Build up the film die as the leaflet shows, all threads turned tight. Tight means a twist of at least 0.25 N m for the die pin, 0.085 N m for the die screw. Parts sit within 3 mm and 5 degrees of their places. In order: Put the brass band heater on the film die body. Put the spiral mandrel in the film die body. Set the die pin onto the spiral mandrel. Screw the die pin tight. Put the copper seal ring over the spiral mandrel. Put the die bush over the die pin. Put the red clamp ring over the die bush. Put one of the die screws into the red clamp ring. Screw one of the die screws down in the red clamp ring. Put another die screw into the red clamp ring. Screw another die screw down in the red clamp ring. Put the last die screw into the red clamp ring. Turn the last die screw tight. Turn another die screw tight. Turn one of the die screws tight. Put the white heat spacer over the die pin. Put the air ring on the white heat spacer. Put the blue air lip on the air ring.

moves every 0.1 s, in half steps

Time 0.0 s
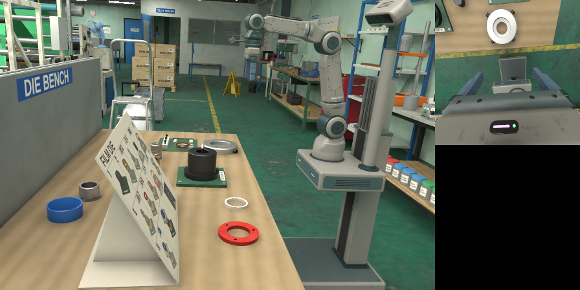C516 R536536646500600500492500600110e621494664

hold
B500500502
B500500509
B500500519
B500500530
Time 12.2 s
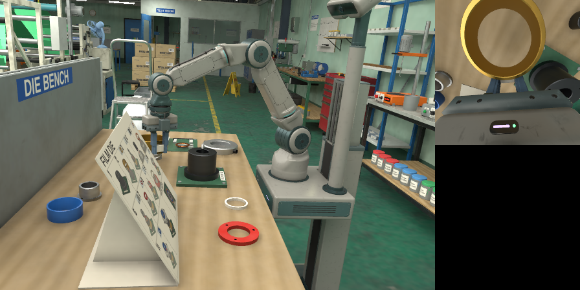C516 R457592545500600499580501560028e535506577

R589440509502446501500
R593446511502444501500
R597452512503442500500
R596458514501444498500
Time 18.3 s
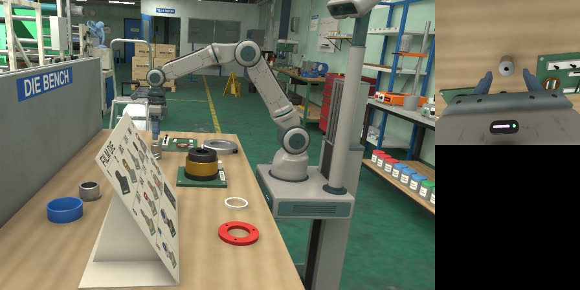C516 R444594596500600501494499600068e528508594

R501504498
R500500500
hold
R500508500
R504522498498500499500
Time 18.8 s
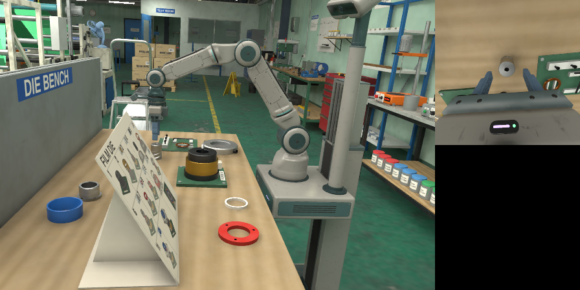C516 R444595596499600501494499600068e527508594

R504534498
R503538500
R500532500
R500522500
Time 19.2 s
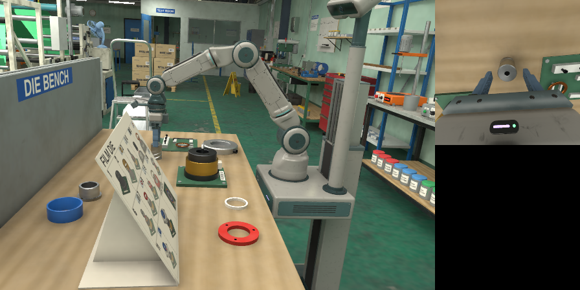C516 R444602596500600500494500600068e526509594

R500510500
R502504501
hold
hold
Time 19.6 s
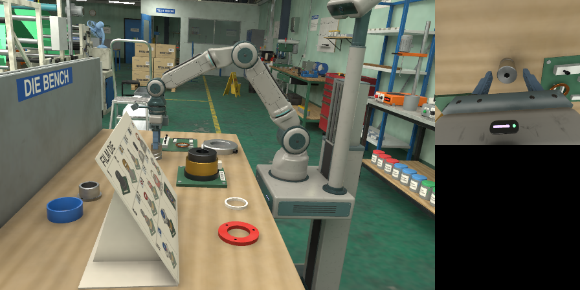C516 R444603596500600500494500600068e525510594

R500500500500500500460
R500500500500500500460
R500500500500500500460
R499500502500500500490
R499500502500500500490
R499500502500500500490
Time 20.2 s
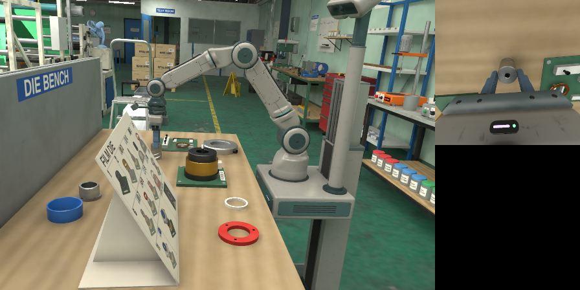C516 R444603596500600500494500600044e525510594

hold
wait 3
R500480500
R505460496
R520434480
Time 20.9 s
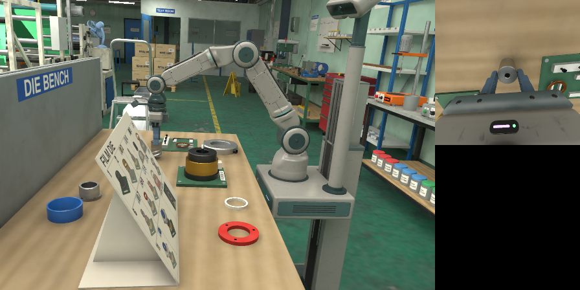C516 R445599596500600500494500600044e526509594

R538418461
R553418445
R562426439
R569438434
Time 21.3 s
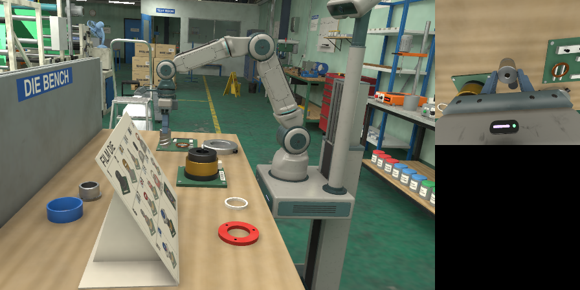C516 R456584584500600500494500600044e539502592

R570442430
R571446428
R571448428
R574452428
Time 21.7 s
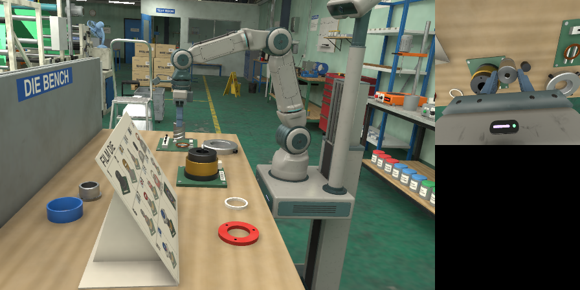C516 R471573570500600500494500600044e553496591

R575456426
R576462425
R574468428
R563480438
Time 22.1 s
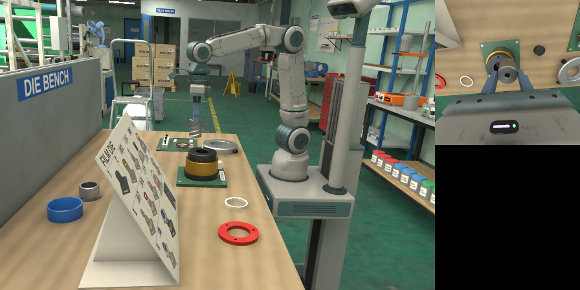C516 R486567554500600500494500600044e564493591

R551496451
R529512472
R511520489
R501514498
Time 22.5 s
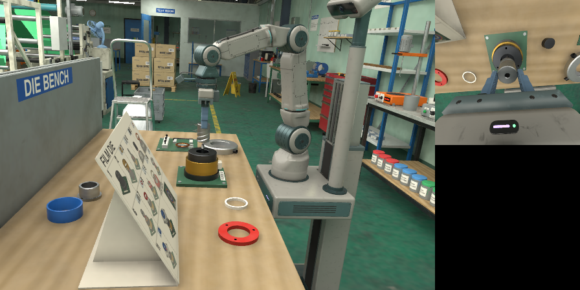C516 R492570549500600500494500600044e567493591

hold
hold
hold
R500498503
R502500501
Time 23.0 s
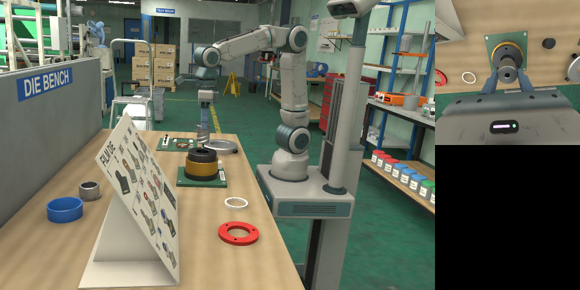C516 R492571549500600500494500600044e567493591

R502506501
R500514500
R500524500
R500530500
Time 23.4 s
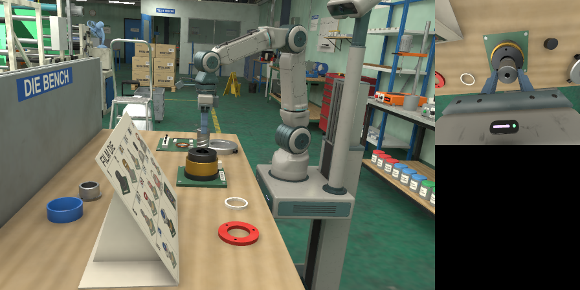C516 R492575549500600500494500600044e566493590

R502528501
R502522501
R500524500
R500532500
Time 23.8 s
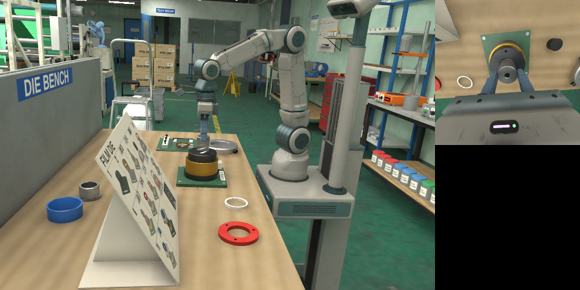C516 R492581549500600500494500600044e565493590

R499540502
R500542503
R502534501
R500524500
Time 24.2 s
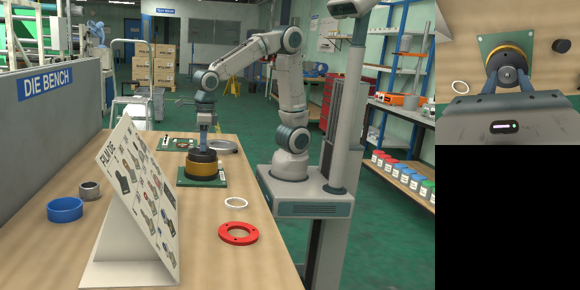C516 R492590549500600500494500600044e562494588

hold
hold
hold
R502500501500500500515
hold
